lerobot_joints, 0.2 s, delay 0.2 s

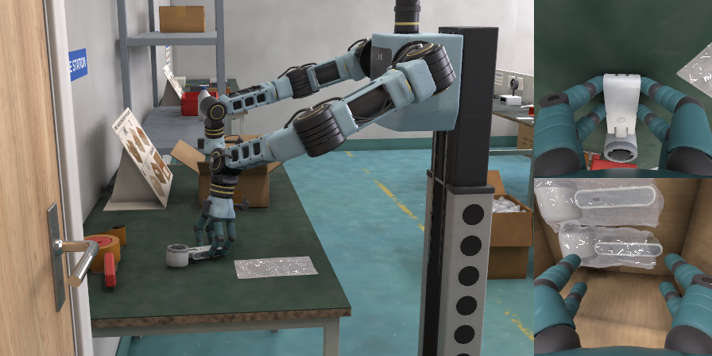R joints 62 48 -74 70 65 -83 -64, 540 -387 840, -2 -19 -98, 7 98 -19, 91, tips 19 -54 131, 19 53 131, -19 53 131, -19 -53 131. L joints 64 15 -93 63 57 -70 1, 554 98 770, 19 13 -97, -56 83 0, 30, tips 18 22 130, 19 -25 131, -19 -25 131, -19 22 130. Torso joints 726. Base. Camera 540 1588 1328, -8 -97 -25, -100 8 -1
{"right_j1.pos": 62.3, "right_j2.pos": 48.3, "right_j3.pos": -74.4, "right_j4.pos": 69.7, "right_j5.pos": 64.9, "right_j6.pos": -83.2, "right_j7.pos": -63.9, "right_grip.pos": 82, "right_thumb_x.pos": 18.9, "right_thumb_y.pos": -54.2, "right_thumb_z.pos": 131.3, "right_index_x.pos": 18.6, "right_index_y.pos": 53.4, "right_index_z.pos": 131.4, "right_middle_x.pos": -18.6, "right_middle_y.pos": 53.3, "right_middle_z.pos": 131.3, "right_ring_x.pos": -18.6, "right_ring_y.pos": -53.4, "right_ring_z.pos": 131.3, "left_j1.pos": 64.4, "left_j2.pos": 14.6, "left_j3.pos": -93.2, "left_j4.pos": 62.8, "left_j5.pos": 57.5, "left_j6.pos": -70.3, "left_j7.pos": 1.1, "left_grip.pos": 27, "left_thumb_x.pos": 18.1, "left_thumb_y.pos": 22.0, "left_thumb_z.pos": 129.9, "left_index_x.pos": 18.6, "left_index_y.pos": -24.6, "left_index_z.pos": 130.8, "left_middle_x.pos": -18.6, "left_middle_y.pos": -25.0, "left_middle_z.pos": 131.1, "left_ring_x.pos": -18.6, "left_ring_y.pos": 21.7, "left_ring_z.pos": 130.4, "t1.pos": 725.8, "forward.pos": 0.0, "left.pos": 0.0, "turn_left.pos": 0.0}

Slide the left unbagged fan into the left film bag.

{"right_j1.pos": 61.3, "right_j2.pos": 46.0, "right_j3.pos": -77.6, "right_j4.pos": 66.4, "right_j5.pos": 65.1, "right_j6.pos": -78.8, "right_j7.pos": -63.3, "right_grip.pos": 82, "right_thumb_x.pos": 18.9, "right_thumb_y.pos": -53.6, "right_thumb_z.pos": 131.1, "right_index_x.pos": 18.6, "right_index_y.pos": 53.1, "right_index_z.pos": 130.9, "right_middle_x.pos": -18.6, "right_middle_y.pos": 53.0, "right_middle_z.pos": 131.1, "right_ring_x.pos": -18.6, "right_ring_y.pos": -53.1, "right_ring_z.pos": 131.1, "left_j1.pos": 64.4, "left_j2.pos": 14.5, "left_j3.pos": -93.2, "left_j4.pos": 62.8, "left_j5.pos": 57.4, "left_j6.pos": -70.2, "left_j7.pos": 1.2, "left_grip.pos": 14, "left_thumb_x.pos": 19.1, "left_thumb_y.pos": -8.0, "left_thumb_z.pos": 115.9, "left_index_x.pos": 18.6, "left_index_y.pos": 22.4, "left_index_z.pos": 100.9, "left_middle_x.pos": -18.6, "left_middle_y.pos": 23.0, "left_middle_z.pos": 100.1, "left_ring_x.pos": -18.6, "left_ring_y.pos": -22.3, "left_ring_z.pos": 102.4, "t1.pos": 726.5, "forward.pos": 0.1, "left.pos": -0.1, "turn_left.pos": 0.0}
